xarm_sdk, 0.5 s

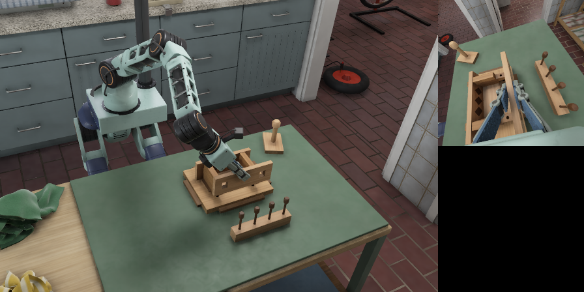R 649 197 140, -1 62 -79, 100 0 -1, 13. Base. Camera 1457 -332 1017, -68 37 -63, 44 90 6
arm.set_servo_cartesian([649.1, 197.2, 140.3, -179.2, -38.1, 89.7])
arm.set_gripper_position(83)
base.move(0.0, 0.0, 0.0)

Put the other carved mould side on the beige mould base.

arm.set_servo_cartesian([649.2, 197.4, 119.8, -179.6, -37.9, 89.8])
arm.set_gripper_position(42)
base.move(0.0, 0.1, 0.0)
